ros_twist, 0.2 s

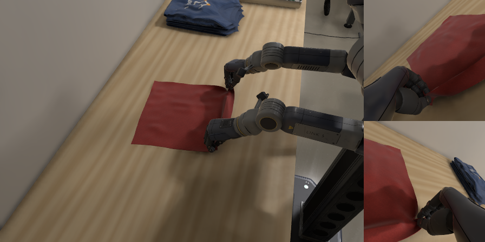R 378 -161 34, 10 0 -99, 84 -54 8, 0, tips 15 40 125, 21 51 126, 3 48 126, -13 47 121, -28 49 109. L 363 119 34, 11 1 -99, -99 3 -11, 0, tips 16 -43 124, 21 -58 124, 4 -51 126, -13 -50 122, -28 -51 109. Base. Camera 280 662 778, 22 -61 -76, -95 -31 -3

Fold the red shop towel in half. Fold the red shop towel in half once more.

right_twist: {linear: {x: 0.002, y: 0.000, z: -0.004}, angular: {x: 0.00, y: 0.00, z: 0.00}}
right_gripper: {position: 0.000}
right_thumb: {thumb_x: 0.000, thumb_y: 0.000, thumb_z: 0.000}
right_index: {index_x: 0.000, index_y: 0.000, index_z: 0.000}
right_middle: {middle_x: 0.000, middle_y: 0.000, middle_z: 0.000}
right_ring: {ring_x: 0.000, ring_y: 0.000, ring_z: 0.000}
right_little: {little_x: 0.000, little_y: 0.000, little_z: 0.000}
left_twist: {linear: {x: -0.002, y: -0.001, z: -0.008}, angular: {x: 0.00, y: 0.00, z: 0.00}}
left_gripper: {position: 0.000}
left_thumb: {thumb_x: 0.000, thumb_y: 0.000, thumb_z: 0.000}
left_index: {index_x: 0.000, index_y: 0.000, index_z: 0.000}
left_middle: {middle_x: 0.000, middle_y: 0.000, middle_z: 0.000}
left_ring: {ring_x: 0.000, ring_y: 0.000, ring_z: 0.000}
left_little: {little_x: 0.000, little_y: 0.000, little_z: 0.000}
cmd_vel: {linear: {x: 0.000, y: 0.000}, angular: {z: 0.00}}
